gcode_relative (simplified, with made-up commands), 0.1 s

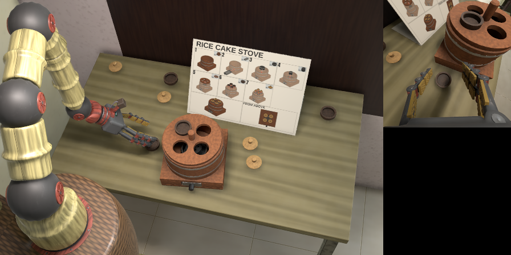R 494 79 893, 43 -53 -73, -67 -73 13, 78. Base. Camera -135 -641 2368, 41 34 -85, 53 -84 -8

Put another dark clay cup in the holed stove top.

G91 G1 X-0.6 Y1.7 Z-11.9 A-0.1 B-0.1 C1.9 S78.0
